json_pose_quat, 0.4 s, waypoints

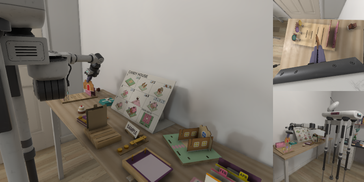R 542 632 984, -25 48 -84, 89 46 0, 2. Base. Camera 210 -676 1301, 50 82 -29, 86 -51 4
{"arm": {"position": [0.542, 0.632, 0.984], "rotation": [0.239, -0.498, -0.820, -0.147], "gripper": 0.002}, "base": [0.000, 0.000, 0.000]}

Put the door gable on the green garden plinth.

{"arm": {"position": [0.575, 0.492, 1.022], "rotation": [0.263, -0.332, -0.901, -0.094], "gripper": 0.000}}
